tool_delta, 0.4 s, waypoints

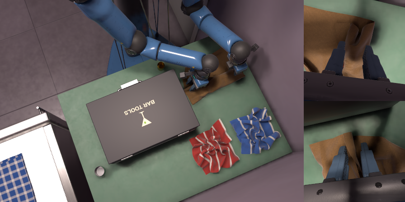R 190 1313 379, -22 97 -15, -38 6 92, 26. L 392 1266 448, 18 98 1, 38 -6 -92, 35. Base. Camera 1339, 0 97 22, 100 0 0

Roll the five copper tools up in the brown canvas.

R499506505499500500487 L500501501500500500500 B500500500
